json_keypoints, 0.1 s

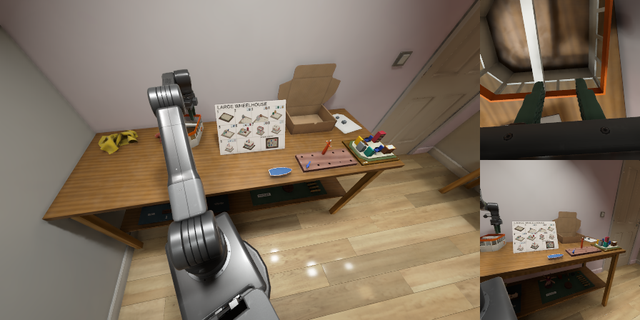R 785 -216 144, 0 0 -100, 85 -53 0, 38. Base. Camera -99 -40 716, 56 -33 -76, -50 -87 0
{"arm": {"points": [784.6, -216.1, 263.7, 760.0, -200.9, 143.7, 809.2, -231.4, 143.7]}, "base": [0.0, 0.0, 0.000]}

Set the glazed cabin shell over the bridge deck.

{"arm": {"points": [784.7, -192.6, 257.5, 760.2, -177.3, 137.5, 809.3, -208.0, 137.5]}, "base": [-0.1, -0.2, 0.000]}
